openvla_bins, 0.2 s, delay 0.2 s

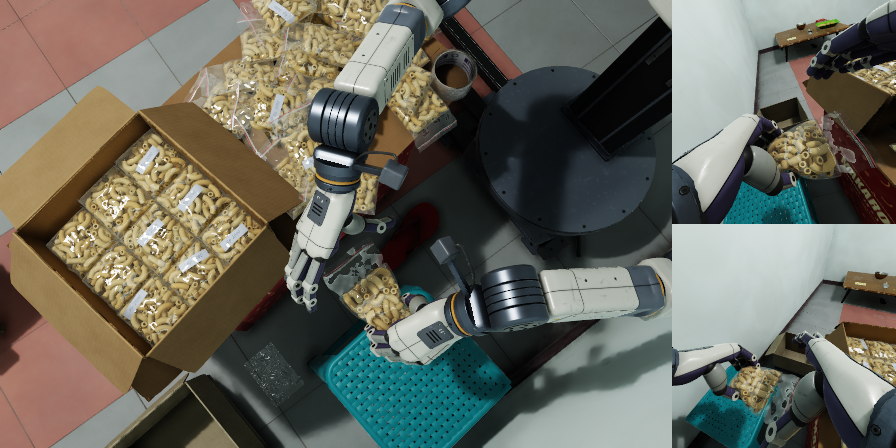R 26 62 767, 41 57 71, -70 70 -15, 96, tips 15 -36 106, 21 130 107, 4 130 109, -13 131 105, -30 123 86. L 81 140 823, -29 -7 96, 70 -69 16, 40, tips 15 -20 124, 21 -76 125, 4 -75 126, -13 -71 122, -28 -72 110. Base. Camera 1548, 0 -21 -98

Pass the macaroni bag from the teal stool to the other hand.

128 128 128 128 128 128 255 128 128 128 128 128 128 128 128 128 128 128 128 128 128 128 128 128 128 128 128 128 96 128 128 128 128 128 128 128 128 128 128 128 128 128 128 128 128 128 128
